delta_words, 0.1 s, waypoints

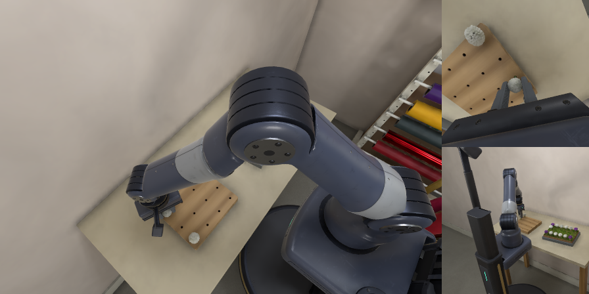R -168 699 195, 0 100 0, -88 0 -48, 28. Base. Camera 770, -1 86 52, 100 1 0

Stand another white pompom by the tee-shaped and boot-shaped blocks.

R right 3 up 31 away 2 tipaway 0 close 9 B500499500
